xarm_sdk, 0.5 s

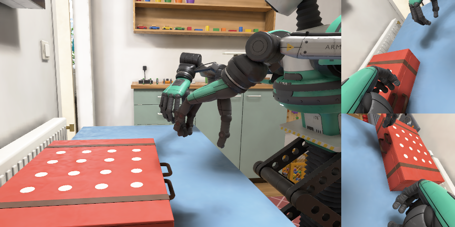R 441 -121 141, -1 0 -100, 64 77 0, 23, tips 15 28 124, 21 65 125, 4 65 125, -13 66 121, -28 68 109. L 439 183 161, 9 -9 -99, -67 73 -13, 70, tips 15 -5 124, 21 -89 125, 4 -89 125, -12 -90 121, -27 -92 108. Base. Camera 590 729 304, -14 -98 -17, -99 14 1
right.set_servo_cartesian([441.4, -121.4, 140.6, -179.7, -0.2, 140.3])
right.set_gripper_position(200)
right.move_thumb(15.1, 27.8, 124.1)
right.move_index(20.7, 65.4, 125.2)
right.move_middle(4.3, 65.4, 125.4)
right.move_ring(-12.6, 65.8, 121.4)
right.move_little(-27.8, 67.7, 108.9)
left.set_servo_cartesian([439.0, 183.0, 161.0, -172.6, 0.5, -137.1])
left.set_gripper_position(617)
left.move_thumb(14.8, -4.5, 124.3)
left.move_index(21.1, -89.5, 125.2)
left.move_middle(3.9, -89.0, 125.3)
left.move_ring(-12.4, -89.8, 121.4)
left.move_little(-27.3, -91.7, 108.3)
base.move(0.0, 0.0, 0.0)

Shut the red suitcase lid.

right.set_servo_cartesian([441.4, -121.5, 140.5, -179.7, -0.2, 140.3])
right.move_thumb(15.4, 27.6, 124.5)
right.move_index(20.7, 65.9, 125.5)
right.move_middle(4.3, 65.3, 125.3)
right.move_ring(-12.6, 66.4, 121.5)
right.move_little(-27.7, 67.8, 108.8)
left.set_servo_cartesian([435.5, 181.5, 164.3, -174.8, 0.0, -139.6])
left.set_gripper_position(621)
left.move_thumb(14.9, -4.2, 123.9)
left.move_index(21.0, -89.5, 125.0)
left.move_middle(3.9, -89.2, 125.3)
left.move_ring(-12.4, -89.7, 121.4)
left.move_little(-27.2, -91.9, 108.5)
base.move(0.0, 0.1, 0.0)
